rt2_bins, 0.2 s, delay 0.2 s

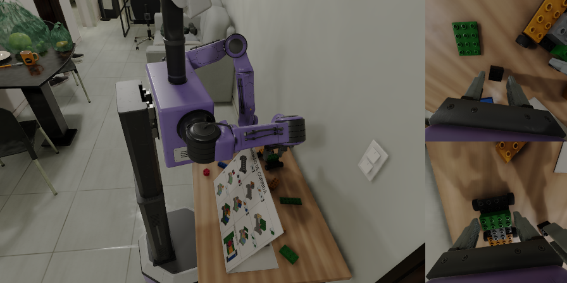R 511 -8 56, 0 0 -100, -100 -1 0, 74. L 380 62 46, 0 0 -100, 37 -93 0, 48. Base. Camera -88 -759 934, 25 71 -66, 95 -31 3

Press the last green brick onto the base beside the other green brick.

0 116 94 136 122 129 105 54 128 128 128 128 128 128 124 128 128 128
